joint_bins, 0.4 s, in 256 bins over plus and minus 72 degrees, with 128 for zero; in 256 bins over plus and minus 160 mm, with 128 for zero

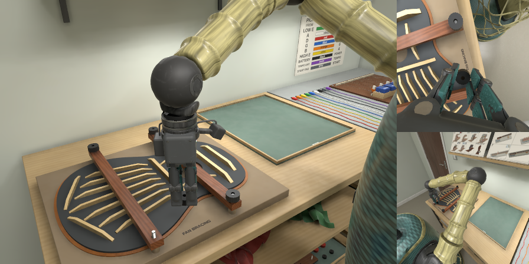R joints 121 2 79 113 -64 -71 -124, 448 246 122, 0 -1 -100, -73 68 -1, 28. Torso joints 493. Base. Camera 63 554 501, 66 -60 -45, -68 -73 -2

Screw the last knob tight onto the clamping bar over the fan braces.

124 115 131 114 127 125 109 0 128 128 128 128
